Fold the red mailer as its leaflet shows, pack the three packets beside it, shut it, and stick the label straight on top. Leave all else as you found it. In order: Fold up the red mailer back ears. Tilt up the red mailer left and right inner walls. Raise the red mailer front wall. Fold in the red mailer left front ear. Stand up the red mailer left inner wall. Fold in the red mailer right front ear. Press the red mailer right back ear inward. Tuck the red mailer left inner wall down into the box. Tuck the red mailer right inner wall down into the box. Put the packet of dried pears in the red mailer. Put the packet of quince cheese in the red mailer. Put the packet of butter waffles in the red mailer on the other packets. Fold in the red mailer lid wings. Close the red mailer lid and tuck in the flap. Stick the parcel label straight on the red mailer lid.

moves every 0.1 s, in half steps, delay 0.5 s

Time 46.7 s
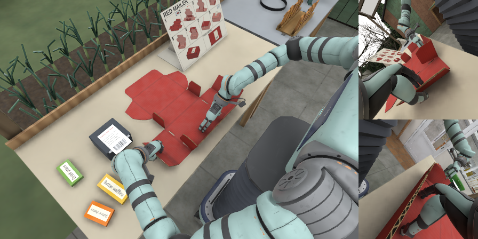C557 R541704375490599507434499425080t513493603i518585605m503586605e620638421 L487695334509599515448517417016t513477604i518449605m504447605e509646250

Ri500500501m501501501 Lm500505500
Lt501496499i499505498m500501499
Lt502488496i499509496m500503497
Lt503481493i499513494m500506496
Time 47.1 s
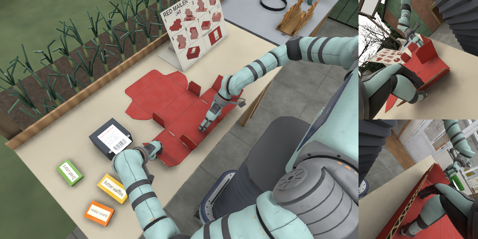C557 R541704375490599506434498425079t513494603i518585605m503585605e620638421 L487695334509599515448517417008t513474604i518455606m504452605e509646250

L500498500t502482493i499513494m500507496
L506484505499504502500i500514494m500508496
L514466515496510502500i502514494m501508496
L519458521495514504500
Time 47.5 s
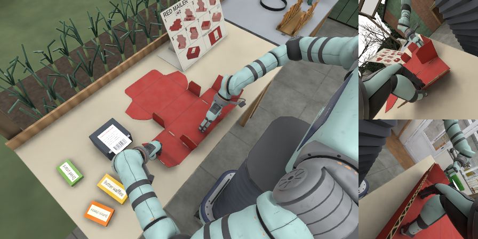C557 R541704375490599506434498425079t513494603i518586605m503586605e620638421 L487695334509598515448517417004t513473604i518457606m504454606e509646250

L524458525495512504500e484488518
L527458527491510506500
Rm501501501 L529460528490510507500
L529462531489510509500
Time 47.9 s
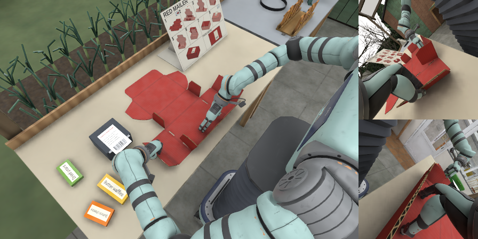C557 R541704375490599507434499425079t513494603i518586605m503586605e620638421 L489692335509599514446517418000t512470603i515458605m503455605e507644251

Ri500499500 L530466534487508511500
Ri500499499 L532470535486504512500
L535472537486502512500
Rt501503500 L535478540485502511500
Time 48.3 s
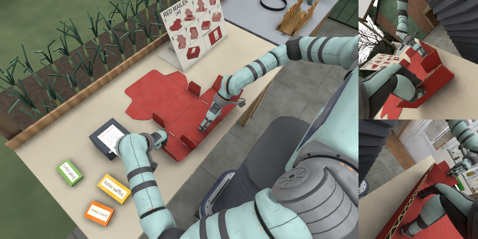C557 R541704375490599506434498425079t513494603i518586605m504586605e620638421 L494684340506600508438510422000t513469603i518459605m504457604e503641255

Ri500501500 L535484540483500513500
Ri500501501m500501501 L535488540486500512500
L536492538487500511500t501487495i498513494m500504498
L524496525t500495498i499505498m500502499
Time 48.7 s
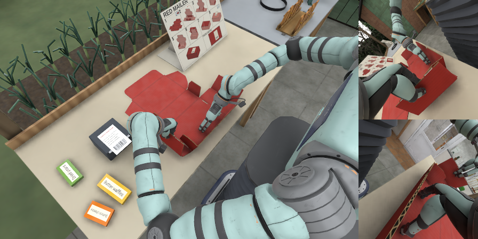C557 R541704375490599507434499425079t513494603i518585605m504586605e620638421 L500677347497600498434496425000t513468603i518458605m504457604e498636264

Rt502503501 L505500506t501500500i499500500m500499500
L493500490505500496500t500501500i499499500
L484500481507500493500t500501500i500498500m500498500
L480502476509502491500t500502500i500498500m500497500
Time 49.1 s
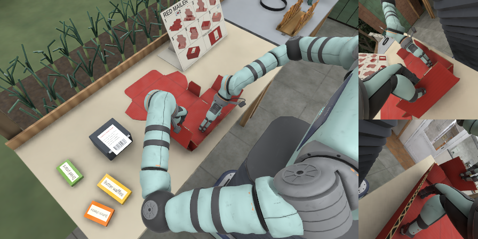C557 R541704375490599507434499425079t513494603i518586605m504586605e620638421 L508674356487598486435481426000t513468603i518458605m504457604e496633277

L477502474511500491500t500504500i500495500m500494500e508516461
L484488481509500491500t500512501i500485500m500487501
L490472490507500493500t500516501i500484500m500487501
Ri500500499 L492464494506500495500t500511501i500488500m500490501
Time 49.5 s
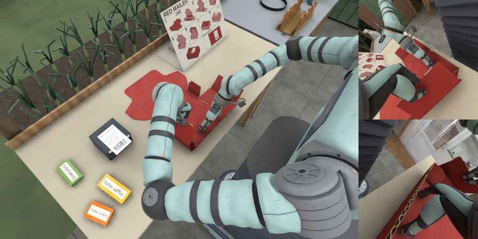C557 R541704375490599507434499425079t513494603i518586605m504586605e620638421 L509674357486598485435480426002t513471603i518457606m504456604e496633275

Ri500500499 L495462494506500495500t500504500
Rt502503500i500500499m500501501 L498474496t500499500
Ri500501499 L498490499501500498500t500497500
Ri500502498 Lt500496500
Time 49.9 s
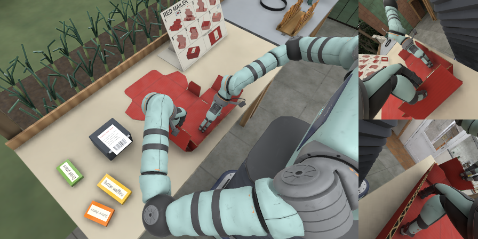C557 R541704375490599507434499425079t513494603i518585605m504586605e620638421 L505673352493599492434490426019t513478604i518448606m504447605e497634268

Ri500502498 Lt500497500
Ri501503497
Ri501505497
Ri501504497
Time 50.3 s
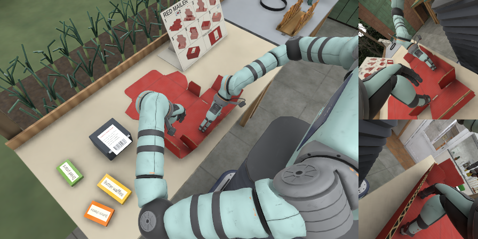C557 R541704375490599507434499425078t513494603i517584606m504586605e620638421 L504667352496600496434494425033t513485604i518439606m504440605e495632267

Rt503503500i500502499 L501500498
Ri500498501
Ri500497502
hold
